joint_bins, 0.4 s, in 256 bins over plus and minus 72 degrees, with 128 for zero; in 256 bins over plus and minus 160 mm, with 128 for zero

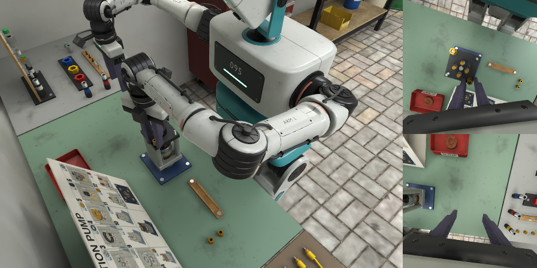R joints 118 75 -102 115 -77 100 -142, 377 -361 192, 0 0 -100, 4 -100 0, 77. L joints 103 5 -88 89 103 -93 -68, 401 -48 183, 0 0 -100, -47 88 0, 23. Torso joints 345. Base. Camera 574 458 815, -36 -54 -76, -82 57 -1

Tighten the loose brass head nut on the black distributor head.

128 128 128 128 128 128 128 154 134 128 122 128 134 134 216 46 127 128 128 128
